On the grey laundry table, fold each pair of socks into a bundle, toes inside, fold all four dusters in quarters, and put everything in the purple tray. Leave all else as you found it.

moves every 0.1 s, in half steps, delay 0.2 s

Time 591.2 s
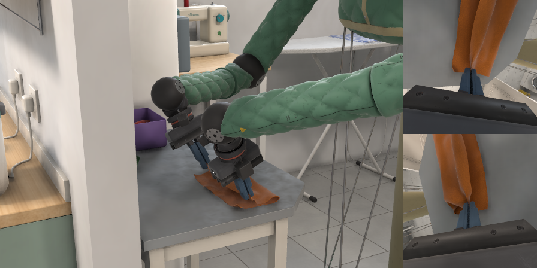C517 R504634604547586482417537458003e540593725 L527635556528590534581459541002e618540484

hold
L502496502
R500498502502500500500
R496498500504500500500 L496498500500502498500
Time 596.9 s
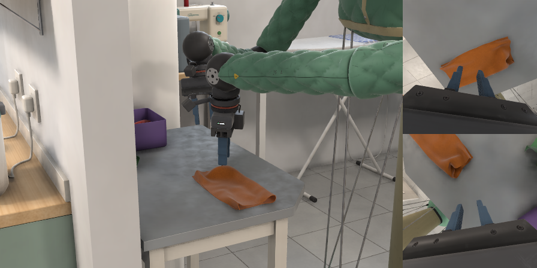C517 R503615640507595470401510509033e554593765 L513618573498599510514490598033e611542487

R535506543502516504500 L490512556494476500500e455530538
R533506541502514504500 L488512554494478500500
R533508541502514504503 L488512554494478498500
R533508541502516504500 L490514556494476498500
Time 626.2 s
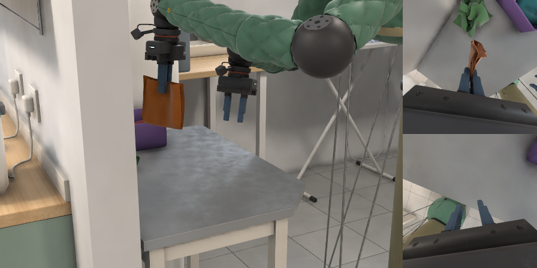C517 R523621665487596476412500547036e584592789 L475585612491599491557512581004e561542519

L442494564490522514500e442484566
L442496562490522514500e446484566
L442494560488522514500e448480566
L444494560488522512500e450480568
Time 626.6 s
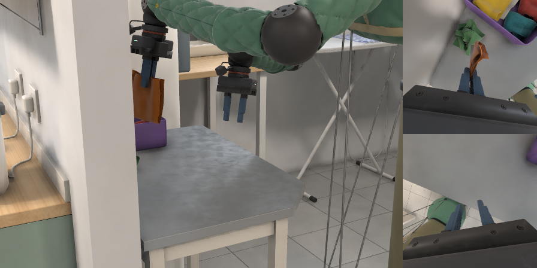C517 R523621665487596476412500547036e584592789 L463585625483597485566523571004e548538531

L444494556488522512500e454480564
L446496552490522512500e460480559
L452496546490522512500
L473496527494514508500
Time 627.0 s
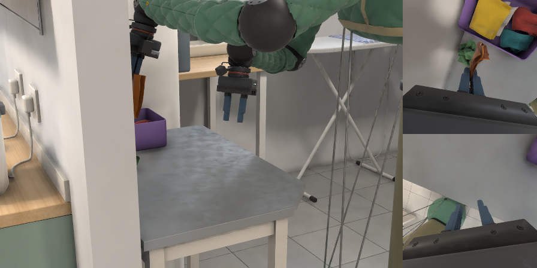C517 R523621665487596476412500547036e584592789 L449584639471593480575536555004e538533545

L494496508
hold
hold
hold
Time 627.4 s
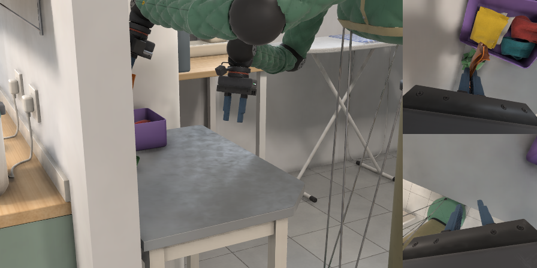C517 R523621665487596476412500547036e584592789 L443584644465591479578541548004e534531551

L502496500
hold
L504496498
hold
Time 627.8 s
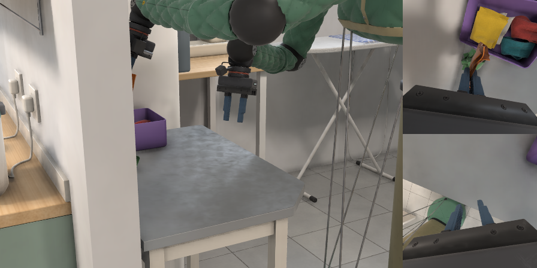C517 R523621665487596476412500547036e584592789 L444584644465591479578541548004e534531551

hold
hold
hold
L479498519498502504500
L457500539496504508500
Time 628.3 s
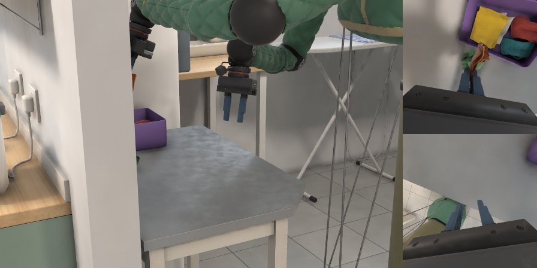C517 R523621665487596476412500547036e584592789 L444584644465591479578541548004e534531551

L446504548494506510500
L442506548494506512500
L444508548496506512500
L447510542496506512500
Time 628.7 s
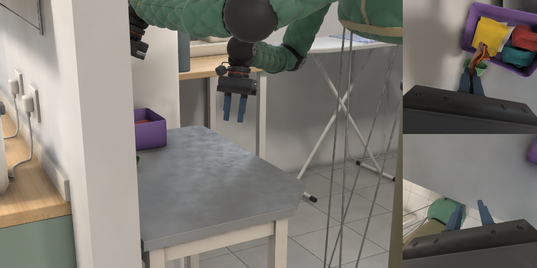C517 R523621665487596476412500547036e584592789 L436585651461589477577545545004e530530560

L453512534496504510500
L461514529496504510500e484494561
L469516521496506510500
L478516511496506510500
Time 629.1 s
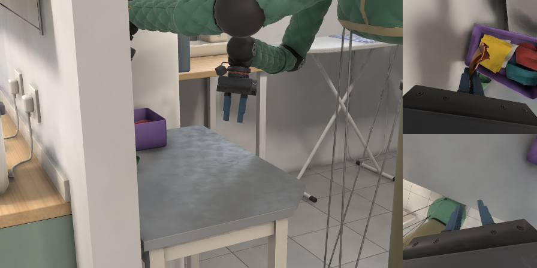C517 R523621665487596476412500547036e584592789 L424588660454586476575552541004e526529573

L486520502496504508500
L492522500
L496526498500500502500
L496530496
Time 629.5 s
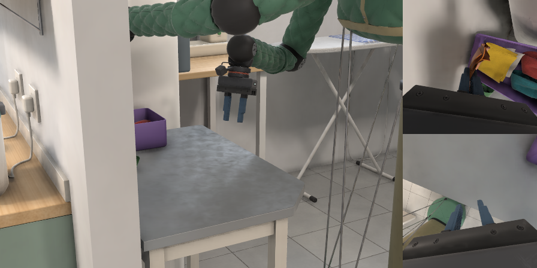C517 R523621665487596476412500547036e584592789 L418592663449582475574557537004e524529579

L496530498500500502500
L498528498
L500524498
L500518496498500502500
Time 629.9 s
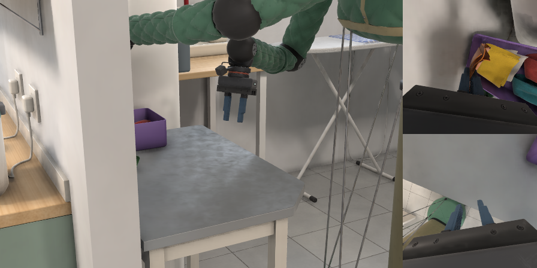C517 R523621665487596476412500547036e584592789 L416599663448581474573558536004e525532581

L500508496
L502500498500500502500
hold
hold
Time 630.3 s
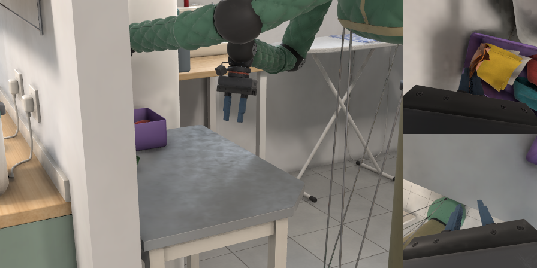C517 R523621665487596476412500547036e584592789 L416604663447581473572559536004e526534583

hold
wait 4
L500502494498500502500
L496510490498500504500
L492518490498500506500
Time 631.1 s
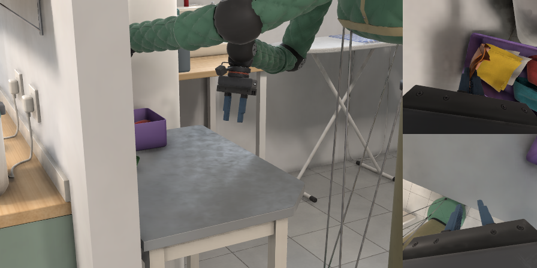C517 R523621665487596476412500547036e584592789 L416604663447580474572559536004e526535583

L490520490498500508500
L492520490498502508500
L496520492496502506500
L502518496498500504500e499506524
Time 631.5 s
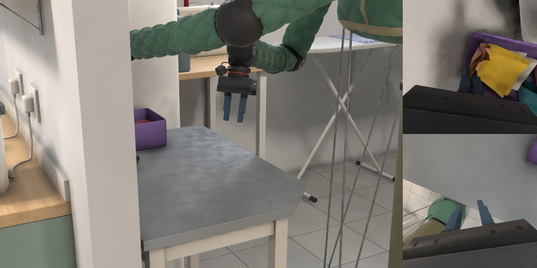C517 R523621665487596476412500547036e584592789 L413609661444578472569563535004e527536584

L508518502
L514516504500500502500
L518516507
L520514507498500502500
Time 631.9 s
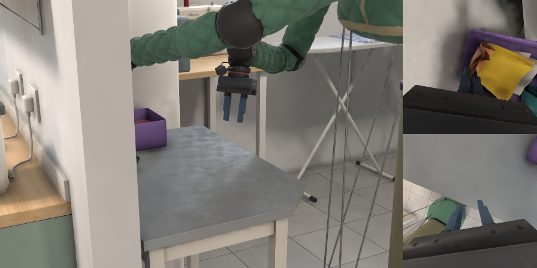C517 R523621665487596476412500547036e584592789 L413614660442576471568565534004e527538585

L522514507
L522516509
L522516509500500502500
L524518509
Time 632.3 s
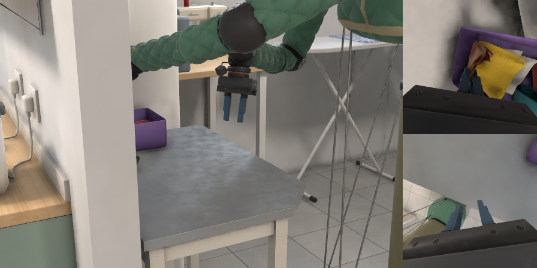C517 R523621665487596476412500547036e584592789 L417618662441576471568566533004e528540585

L524518509
L522518509
L524520509498500502500
L524522509
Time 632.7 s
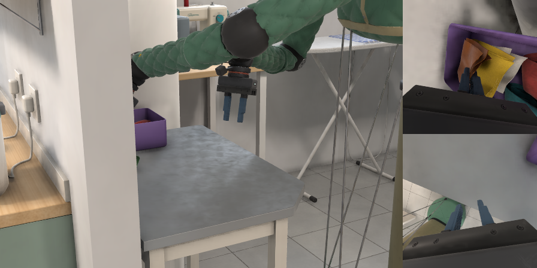C517 R523621665487596476412500547036e584592789 L422622664441575471567566534004e530544585

L524520509500500502500
L518512507
L514508502e499504516
L508502502
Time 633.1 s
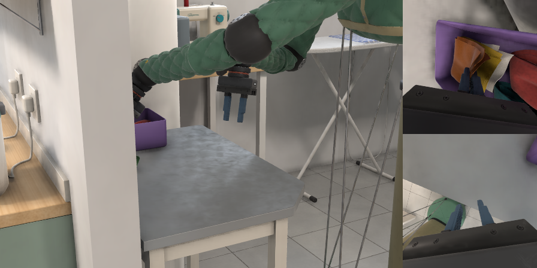C517 R523621665487596476412500547036e584592789 L426627667440574470567567533004e532547586

L504498500
hold
hold
L502496498500500502510
L502496498500500502506
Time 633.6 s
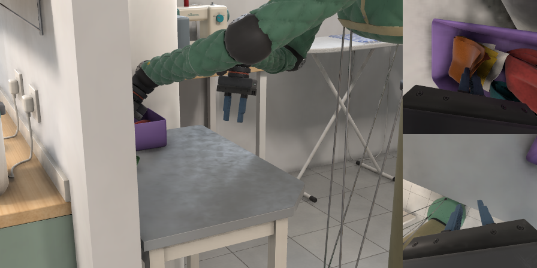C517 R523621665487596476412500547036e584592789 L427628667440574470567567533004e532547587

L504496498
hold
L504496500500500500510
hold
